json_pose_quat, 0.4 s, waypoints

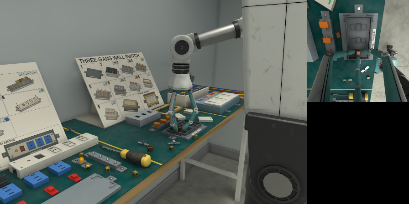R 393 -374 28, 0 0 -100, -87 49 0, 21, tips 0 -18 200, 15 10 199, -13 8 199. Base. Camera -28 354 359, 57 -77 -27, -80 -59 1
{"arm": {"position": [0.393, -0.374, 0.028], "rotation": [0.002, -0.503, 0.864, 0.000], "gripper": 0.021, "thumb": [0.000, -0.018, 0.200], "index": [0.015, 0.010, 0.199], "middle": [-0.013, 0.008, 0.199]}, "base": [0.000, 0.000, 0.000]}

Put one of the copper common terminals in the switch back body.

{"arm": {"position": [0.392, -0.374, 0.043], "gripper": 0.025, "index": [0.015, 0.009, 0.199], "middle": [-0.018, 0.010, 0.200]}}
